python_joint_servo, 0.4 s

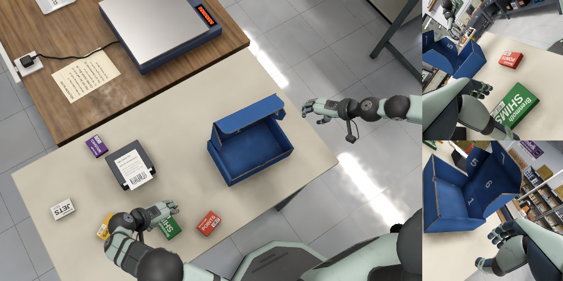R joints 134 57 32 117 18 3 -71, 512 -208 129, 14 10 -98, 79 58 18, 38, tips 12 14 104, 18 65 105, 3 65 105, -10 65 102. L joints 126 36 -19 88 -40 -44 -94, 449 353 47, 0 -1 -100, -17 99 -1, 81, tips 13 10 103, 18 -90 104, 4 -90 105, -11 -90 102. Torso joints 744. Base. Camera 211 340 1210, 32 -19 -93, -45 -89 3
right.servo_j([2.338, 0.987, 0.555, 2.045, 0.309, 0.055, -1.244])
right.gripper.move(0.038)
right.move_thumb(0.012, 0.014, 0.104)
right.move_index(0.018, 0.065, 0.105)
right.move_middle(0.003, 0.065, 0.105)
right.move_ring(-0.010, 0.065, 0.102)
left.servo_j([2.206, 0.631, -0.325, 1.534, -0.704, -0.761, -1.642])
left.gripper.move(0.081)
left.move_thumb(0.013, 0.010, 0.103)
left.move_index(0.018, -0.090, 0.104)
left.move_middle(0.004, -0.090, 0.105)
left.move_ring(-0.011, -0.090, 0.102)
torso.move(0.744)
base.move(0.000, 0.000, 0.000)

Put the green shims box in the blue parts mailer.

left.servo_j([2.109, 0.639, -0.290, 1.515, -0.705, -0.694, -1.672])
left.gripper.move(0.071)
left.move_thumb(0.013, 0.003, 0.104)
left.move_index(0.018, -0.079, 0.105)
left.move_middle(0.004, -0.083, 0.105)
left.move_ring(-0.011, -0.081, 0.103)
